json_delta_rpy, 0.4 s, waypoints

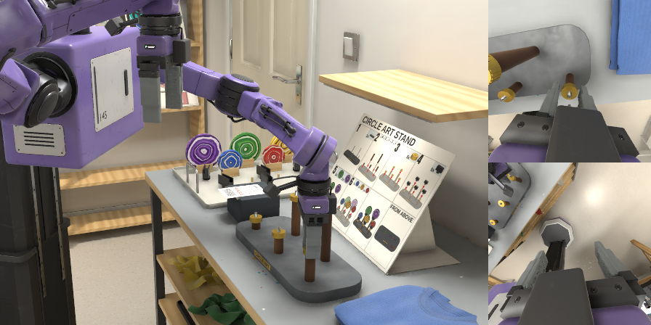R 336 -255 429, 0 0 -100, 0 -100 0, 94. L 565 -42 102, 0 0 -100, 28 -96 0, 38. Base. Camera 707 -1243 665, -22 93 -30, 97 23 0

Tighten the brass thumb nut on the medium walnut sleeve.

{"right": {"position": {"x": 0.1, "y": -0.1, "z": 0.1}}, "left": {"position": {"x": 0.1, "y": 0.1, "z": 0.2}, "rotation": {"roll": 0.0, "pitch": 0.0, "yaw": 7.9}, "grip": 0.32}}
